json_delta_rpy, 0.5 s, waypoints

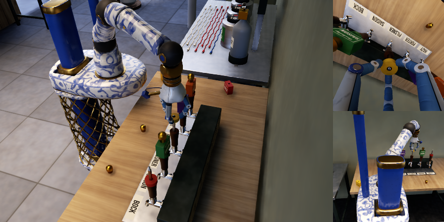R 521 -338 284, 1 0 -100, -1 100 0, 34, tips 0 -23 147, 23 14 146, -22 13 147. Base. Camera 766 -1020 941, -28 70 -66, 94 34 -4

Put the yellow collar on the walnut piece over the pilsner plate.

{"arm": {"position": {"x": 0.2, "y": -0.5, "z": -48.8}, "rotation": {"roll": 0.0, "pitch": -0.1, "yaw": 0.0}, "grip": 0.14, "thumb": {"thumb_x": 0.0, "thumb_y": 9.1, "thumb_z": -3.5}, "index": {"index_x": -10.7, "index_y": -5.4, "index_z": -4.0}, "middle": {"middle_x": 11.7, "middle_y": -7.3, "middle_z": -4.7}}}
